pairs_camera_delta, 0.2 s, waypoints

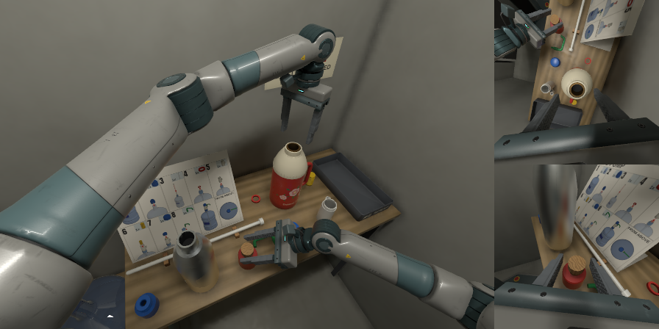R -1 275 678, -81 33 49, 14 -70 70, 66. L 159 -101 673, 0 71 71, -73 -48 48, 85. Base. Camera 766, 0 -70 -71

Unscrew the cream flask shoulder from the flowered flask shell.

R: position x=+28 y=-24 z=-23 rotation rx=-0.1 ry=+0.7 rz=+0.8 grip=-3 | L: position x=+0 y=+0 z=+0 | base forward=+0 left=+0 turn_left=+0.0
